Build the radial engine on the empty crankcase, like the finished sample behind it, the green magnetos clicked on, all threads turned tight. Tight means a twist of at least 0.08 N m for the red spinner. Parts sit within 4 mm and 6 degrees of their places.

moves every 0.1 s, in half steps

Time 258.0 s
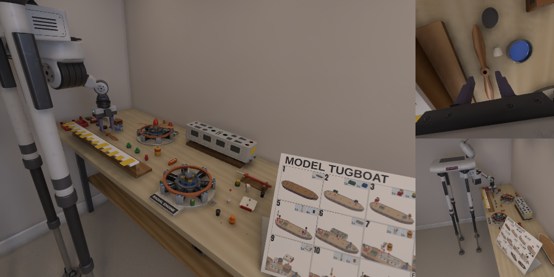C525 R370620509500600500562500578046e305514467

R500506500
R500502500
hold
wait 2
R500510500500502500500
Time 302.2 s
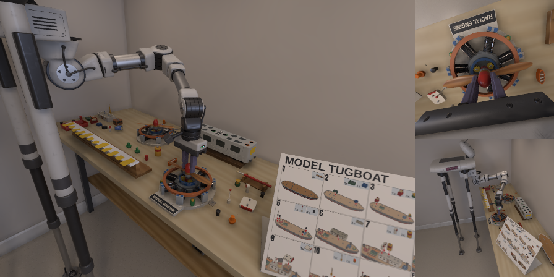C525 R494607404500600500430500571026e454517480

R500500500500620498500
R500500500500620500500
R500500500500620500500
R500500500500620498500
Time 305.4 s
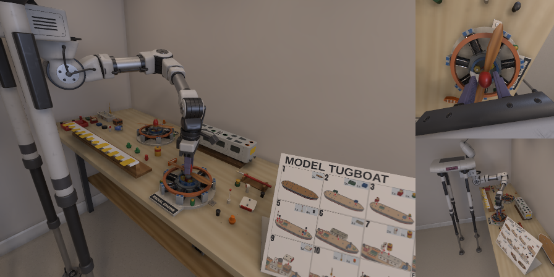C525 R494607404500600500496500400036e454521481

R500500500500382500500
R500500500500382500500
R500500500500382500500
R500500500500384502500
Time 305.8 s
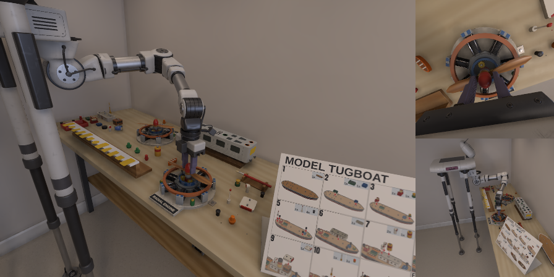C525 R494607404500600500574500432036e453520481

R500500500498384502500
R500500500500382500500
R500500500500382500500
R500500500500382500500
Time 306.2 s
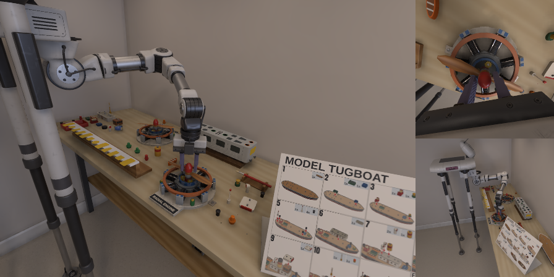C525 R494607404500600500599500511036e453520481

R500500500500382500500
R500500500500382500500
R500500500500382502500
R500500500500382502500
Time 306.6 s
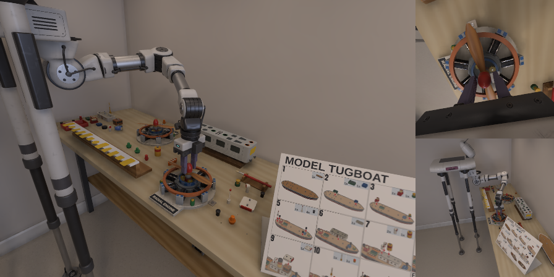C525 R494607404501600500564500577036e453519481

R500500500500382500500
R500500500500382500500
R500500500500390500484
R500500500500430500500
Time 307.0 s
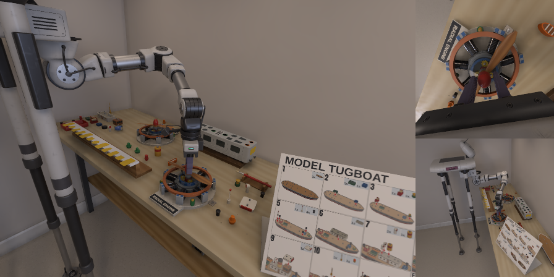C525 R494607404501600500479500598036e454518480

hold
R500500500500496500500
hold
hold
hold
R500500500500500500493
R500500500500500500504
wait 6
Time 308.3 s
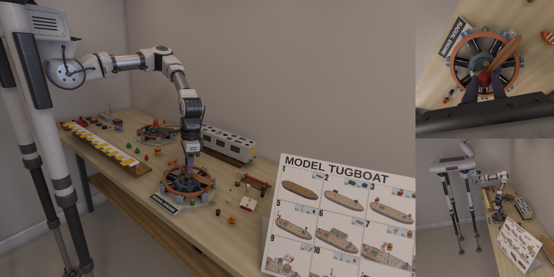C525 R494607404501600500474500597027e454518480

R500500500500544500500
R500500500500588500500
R500500500500606500500
R500500500500606500500
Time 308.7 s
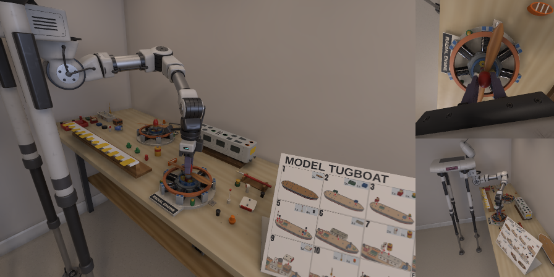C525 R494607404501600500514500599027e454519480

R500500502500606500500
R500500502500606498500
R500500500500608498500
R500500500500608500500
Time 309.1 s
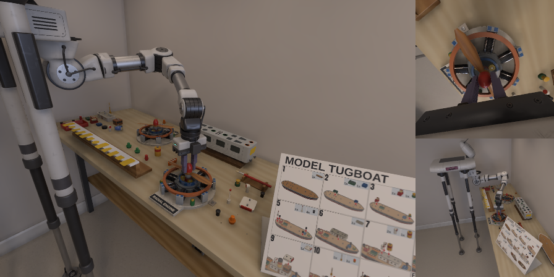C525 R494607404501600500585500552027e453520481

R500500500500606500500
R500500502500606498500
R500500502500608498500
R500500502500608498500
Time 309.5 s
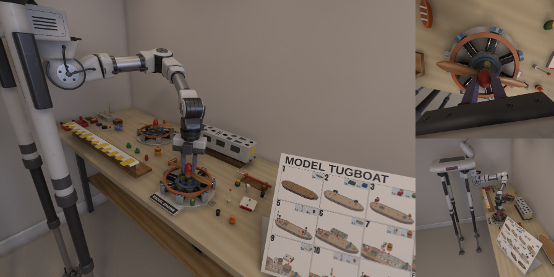C525 R493607404500600499597500476027e453520481

R500500502500606500500
R500500500500604500500
R500500500500590498500
R500500500500572498500
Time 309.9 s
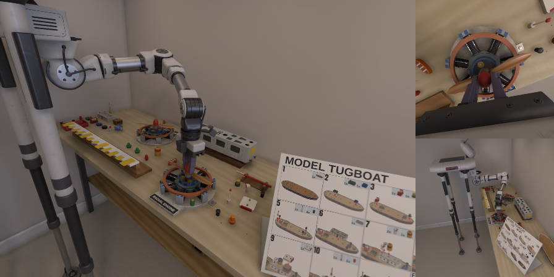C525 R493607404500600500556500417027e453521481

R500500502500564498500
R500500502500562500500
R500500500500560500500
R500500500500556500500
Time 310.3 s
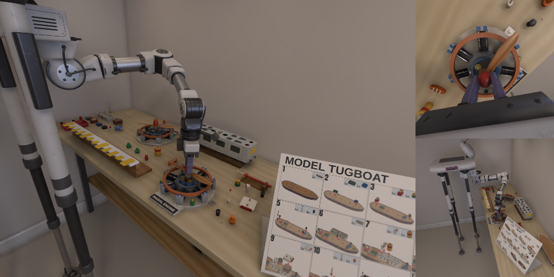C525 R493607404500600500514500401027e454521481

R500500500500538500500
hold
hold
hold
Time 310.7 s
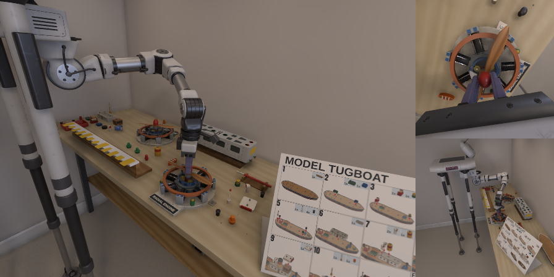C525 R494607404500600500497500400026e454521481

R500500500500522500500
R500500500500540500500
R500500500500532500500
hold
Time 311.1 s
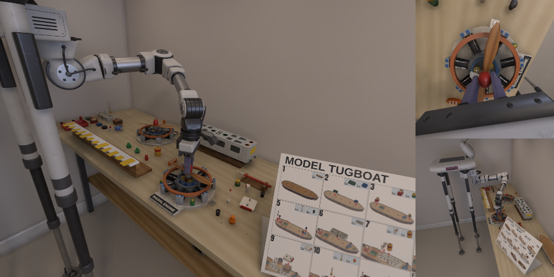C525 R494607404500600500479500402026e454521481

hold
hold
R500500502498502500510
hold
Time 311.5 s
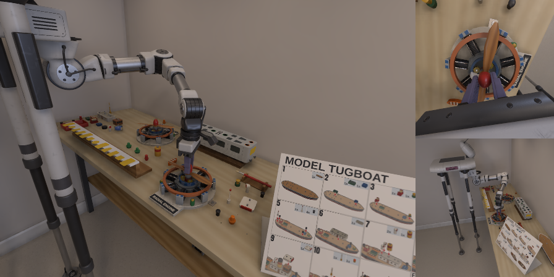C525 R494607404500600500477500403026e454521481

R500500500500500500500
hold
hold
hold
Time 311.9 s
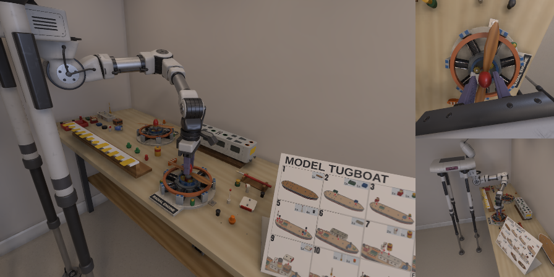C525 R494607404500600500478500403036e454521481

R500492500500500500504
R500480500
R500458502500500500520
R500436502
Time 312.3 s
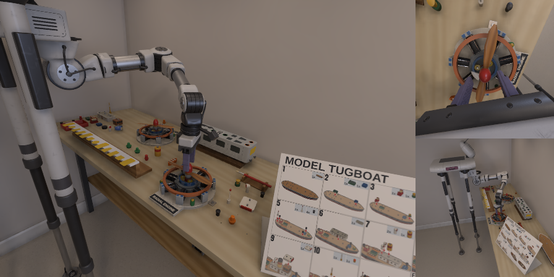C525 R493601404500600500478500403060e453519482

R500416500500500500526
R500404500
R500406500
R500422500
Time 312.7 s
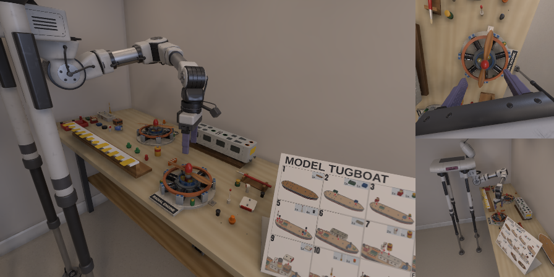C525 R494581404500600500478500403080e450509482

R500444500
R500466500
R500482500
hold
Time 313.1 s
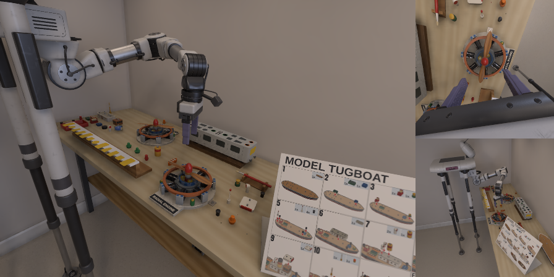C525 R493575404500600500478500402080e448505482

hold
hold
hold
hold
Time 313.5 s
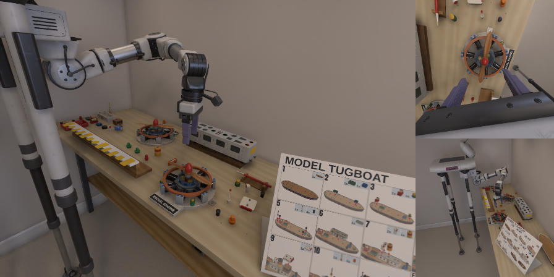C525 R494575404500600500478500402080e448505482

hold
hold
hold
hold
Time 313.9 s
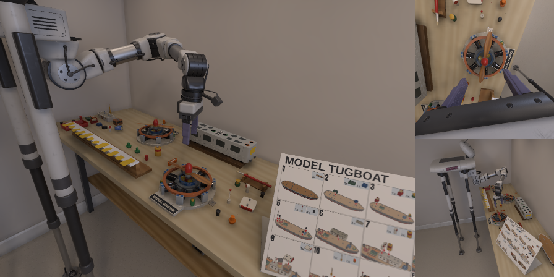C525 R494575404500600500478500402080e448505482

done
